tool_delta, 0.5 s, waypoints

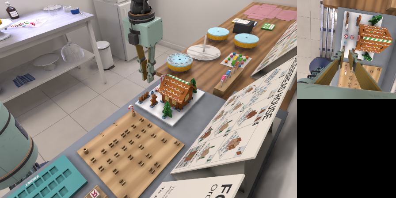R -29 448 638, 2 100 2, 74 0 -67, 18. Base. Camera 1494, -4 67 74, 100 6 0

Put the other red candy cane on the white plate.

R371514524500496502500 B500500500
